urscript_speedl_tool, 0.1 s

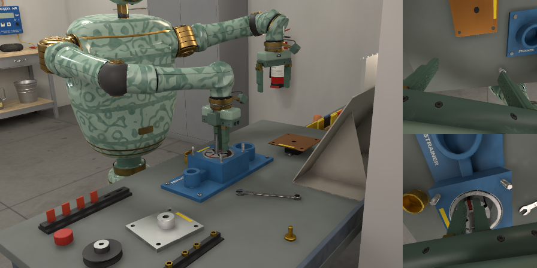R 45 408 1130, 0 100 -1, 76 0 -65, 14. L 237 279 1359, 0 100 0, -87 0 -49, 103. Base. Camera 491, -1 31 95, 100 4 0

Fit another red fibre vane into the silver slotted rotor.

speedl(in_tool([-0.005, -0.001, -0.082, 0.00, 0.00, 0.00]), a=5) # right
rq_move(223) # right
speedl(in_tool([0.000, 0.000, 0.000, 0.00, 0.00, 0.00]), a=5) # left
rq_move(15) # left
set_base([0.000, 0.000, 0.00])
